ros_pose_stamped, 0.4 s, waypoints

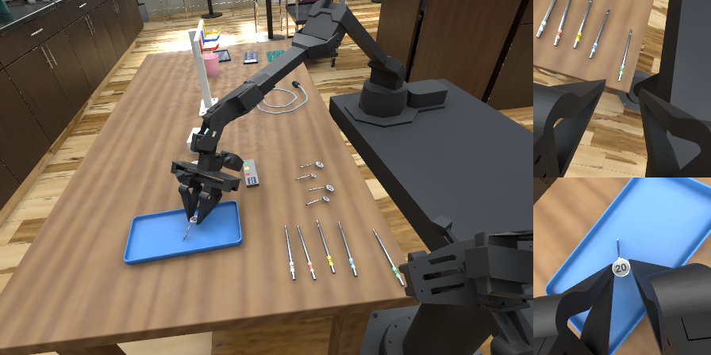R 632 -145 849, 37 44 -82, 76 -65 -1, 19. L 295 115 920, -3 -54 -84, -100 4 0, 40. Camera 537 320 1315, -10 -76 -64, -98 19 -7
right_pose: {position: {x: 0.6324, y: -0.1448, z: 0.8486}, orientation: {x: -0.866, y: -0.399, z: -0.271, w: 0.130}}
right_gripper: {position: 0.0192}
left_pose: {position: {x: 0.2946, y: 0.1147, z: 0.9204}, orientation: {x: 0.664, y: -0.693, z: 0.194, w: 0.203}}
left_gripper: {position: 0.0403}

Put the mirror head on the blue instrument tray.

right_pose: {position: {x: 0.6287, y: -0.1488, z: 0.8355}, orientation: {x: -0.865, y: -0.399, z: -0.273, w: 0.132}}
right_gripper: {position: 0.0177}
left_pose: {position: {x: 0.2950, y: 0.1426, z: 0.9516}, orientation: {x: 0.660, y: -0.695, z: 0.197, w: 0.207}}
